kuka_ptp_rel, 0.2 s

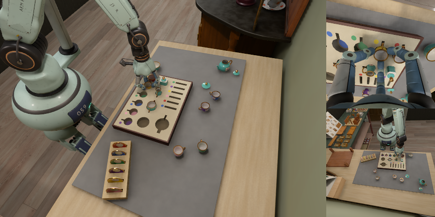R joints -27 24 126 -8 24 -36, 324 179 54, -1 0 -100, 34 94 0, 32, tips 0 -24 146, 22 13 146, -20 12 147. Torso joints 280. Base. Camera 660 -344 682, -28 53 -80, 93 36 -8

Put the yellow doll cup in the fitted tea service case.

GRIP(39.2)
SET_thumb({thumb_x 0.0, thumb_y -3.9, thumb_z 0.3})
SET_index({index_x 3.7, index_y 2.4, index_z 0.4})
SET_middle({middle_x -2.9, middle_y 2.4, middle_z 0.5})
